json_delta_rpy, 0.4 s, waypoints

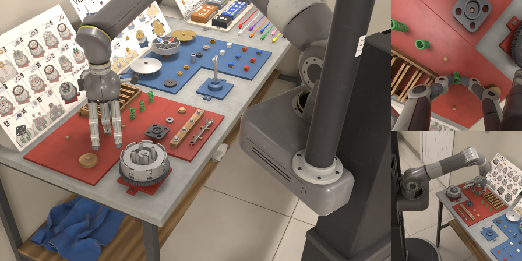R 588 290 51, -6 2 -100, -90 43 6, 13, tips 0 -19 177, 30 124 157, 0 17 179, -30 124 158. Base. Camera -438 689 862, 65 -45 -61, -57 -82 1

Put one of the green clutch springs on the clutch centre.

{"arm": {"position": {"x": -1.7, "y": 0.6, "z": 39.6}, "rotation": {"roll": 0.0, "pitch": -0.1, "yaw": 0.5}, "grip": 0.00, "thumb": {"thumb_x": 0.0, "thumb_y": 19.5, "thumb_z": -9.0}, "index": {"index_x": 0.0, "index_y": -14.3, "index_z": 11.5}, "middle": {"middle_x": 0.0, "middle_y": -29.3, "middle_z": -15.1}, "ring": {"ring_x": 0.0, "ring_y": -13.0, "ring_z": 10.2}}, "base": {"forward": 0.9, "left": 0.0, "turn_left": 0.0}}
